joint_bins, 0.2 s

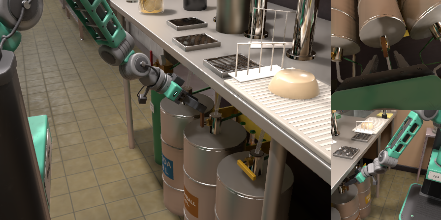R joints 48 43 10 102 28 -18 33, 351 -558 625, 9 -77 -63, 99 11 0, 54. Torso joints 331. Camera -680 -205 1174, 86 -20 -46, -25 -97 -3

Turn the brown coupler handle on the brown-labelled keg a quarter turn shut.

131 135 127 120 126 128 125 33 128
